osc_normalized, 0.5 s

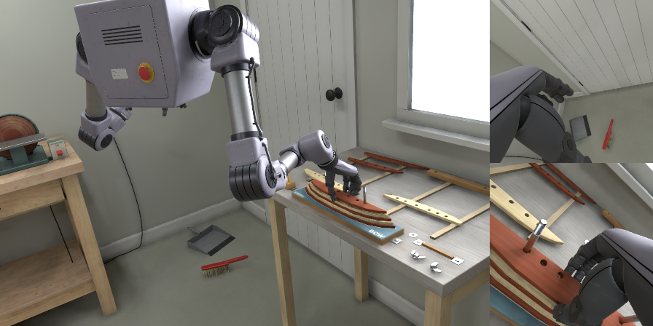R 319 -373 64, -1 0 -100, 89 -46 -1, 39, tips 15 17 125, 23 71 126, 5 71 125, -13 70 122, -32 65 109. L 460 354 294, 1 0 -100, -100 1 -1, 96, tips 15 12 123, 26 -105 124, 5 -106 125, -16 -106 122, -39 -100 104. Base. Camera -822 -740 661, 79 49 -36, 48 -87 -13

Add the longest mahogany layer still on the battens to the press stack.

[0.000, 0.000, 0.000, 0.000, 0.000, 0.000, -0.12, 0.001, -0.053, -0.001, 0.007, 0.063, 0.001, 0.000, 0.061, 0.002, -0.008, 0.063, -0.003, -0.019, 0.081, 0.000, 0.000, 0.000, 0.000, 0.000, 0.000, 0.000, -1.00, 0.000, 0.000, 0.000, 0.000, 0.000, 0.000, 0.000, 0.000, 0.000, 0.000, 0.000, 0.000, 0.000, 0.000, 0.000, 0.000, 0.000, 0.000]
